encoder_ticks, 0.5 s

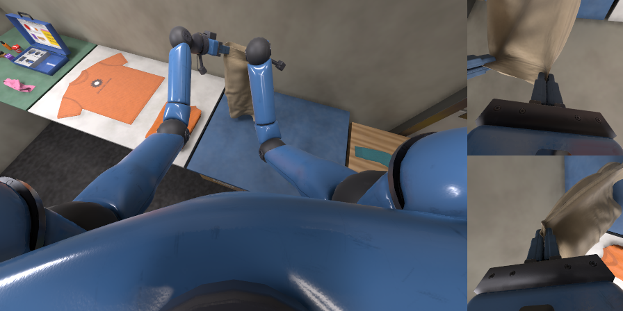R joints -11 33 104 -22 -88 -66, 715 -182 1287, 75 -24 -61, -56 26 -79, 7. L joints -10 49 69 39 -72 -27, 779 -44 1286, 50 -69 -52, 72 67 -19, 6. Torso joints 835. Base. Head -6 67. Camera 89 -6 1737, 38 -4 -92, -11 -99 0
1928,2428,3228,1799,1041,1292,7,1933,2603,2830,2488,1229,1738,6,835,0,0,2048,1979,2813

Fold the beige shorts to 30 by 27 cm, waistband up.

1928,2427,3231,1798,1042,1293,5,1933,2602,2833,2488,1228,1739,7,836,0,0,2048,1979,2813
